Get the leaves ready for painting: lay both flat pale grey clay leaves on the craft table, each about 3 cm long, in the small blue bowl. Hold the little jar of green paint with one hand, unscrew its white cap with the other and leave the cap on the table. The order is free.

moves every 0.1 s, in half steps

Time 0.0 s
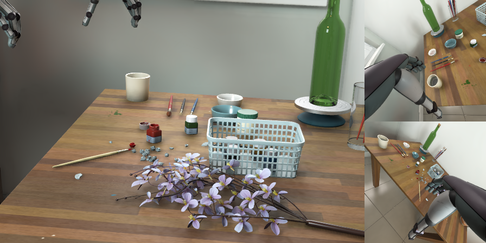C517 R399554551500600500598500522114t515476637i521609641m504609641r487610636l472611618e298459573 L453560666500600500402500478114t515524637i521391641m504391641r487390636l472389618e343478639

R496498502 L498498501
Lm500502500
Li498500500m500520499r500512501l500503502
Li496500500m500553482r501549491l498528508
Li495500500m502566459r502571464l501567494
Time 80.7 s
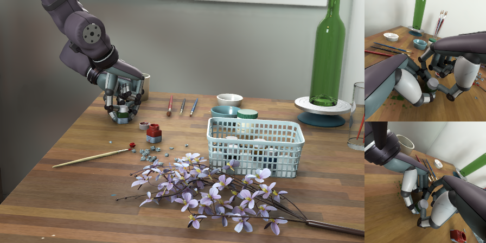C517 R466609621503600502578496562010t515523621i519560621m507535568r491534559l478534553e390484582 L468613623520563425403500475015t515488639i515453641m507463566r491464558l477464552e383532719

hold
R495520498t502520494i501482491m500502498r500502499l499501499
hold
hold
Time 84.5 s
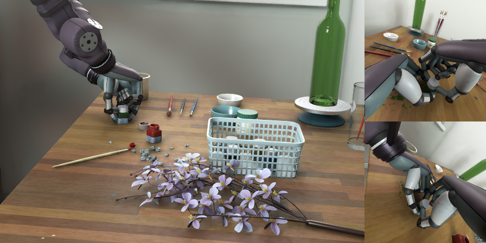C517 R466610621509599508573488567010t515523621i516560623m507535579r491532569l478532562e391487574 L468613623520563425403500475015t515488639i515453641m507463566r491464558l477464552e383532719

Rt502518494i504482490m500500496r500500496l500500497
R498498501t502519494i504481490m500500496r500501496l500501497
Rm500500496l500501497
Rm500500496r500501497l500501497
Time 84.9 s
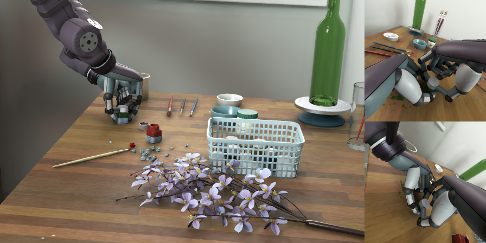C517 R466611621509599508573488567008t516524621i518560623m507535573r491533564l478533558e391487574 L468613623520563425403500475015t516488639i515453641m507463566r491464558l477464552e383532719

Rm500500496r500501497l500501497 Li506530483
hold
Rm500501496r500501497l500501497
Rt500509497i500489495m500500499r500500499l500500499
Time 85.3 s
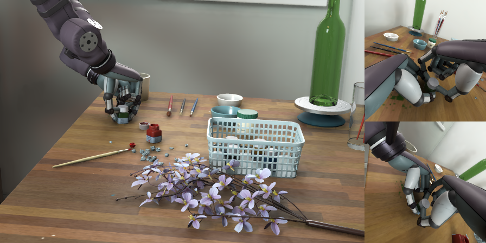C517 R466610621509599508573488567008t516525621i518561623m507535569r491534561l478534554e391487574 L468613623520563425403500475015t516488639i515453641m507463566r491464558l477464552e383532719

Rt500499500i500499500m500500502r500499502l500499501
Rt500498500i500502500r500499502
Rt500497500i501503500
Rl500500501
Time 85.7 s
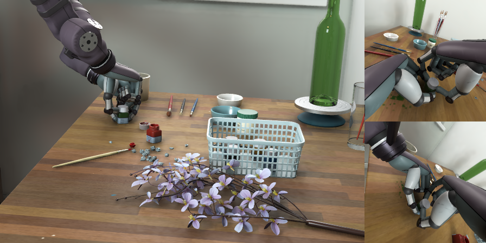C517 R466611621509599508573488567012t516522621i518563623m507535571r491533562l478533555e391487574 L468613623520563425403500475015t516488639i515453641m507463566r491464558l477464552e383532719

Rt500499500
Rt500497500i499505500m500499503r500500503l500500503
R498494501m500499506r500499505l500499504
Ri498505500m500500507r500499506l500499505
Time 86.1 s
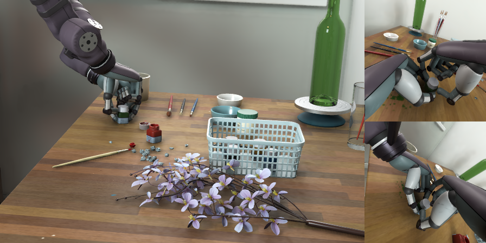C517 R466610621509599508573488567016t515519621i517566623m507534575r491533566l478532559e391487574 L468613623520563425403500475015t516488639i515453641m507463566r491464558l477464552e383532719

Rt500498501i498504500m500501505r500499505l500499504
Rt500502500i498498499m500501503
R498500501t500505499i499494498m500500499r500500499l500500499
R498502501t500502500i500499500m500500501r500500501l500500501
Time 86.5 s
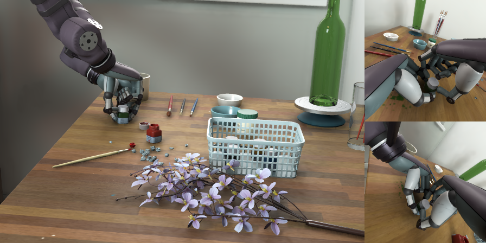C517 R466610621509599508573488567013t515521621i516564621m507535578r491532568l478532561e391486574 L468613623520563425403500475015t516487639i515453641m507463566r491464558l477464552e383532719

Rt500505499i500497499m500500499r500500499l500500499
Rt500498501i500501501m500500502r500500502l500500502
Rl500500501
hold
